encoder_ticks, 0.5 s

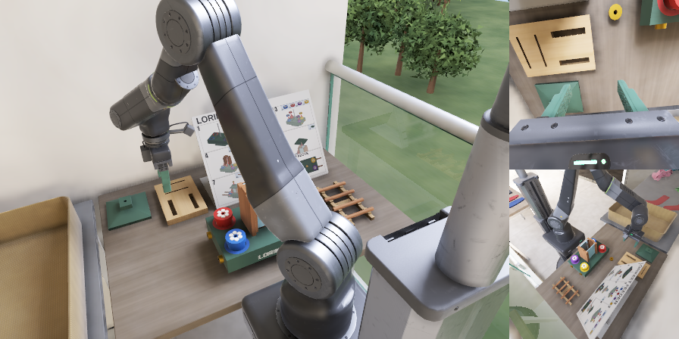R joints -28 39 81 4 59 117, 546 196 166, -1 6 -100, -100 2 1, 72. Torso joints 470. Base. Camera -294 258 738, 76 -31 -57, -41 -91 -6
1732,2490,2973,2088,2715,3383,72,470,0,0,2048

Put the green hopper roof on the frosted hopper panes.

1691,2672,2733,2061,2778,3445,72,470,0,0,2048
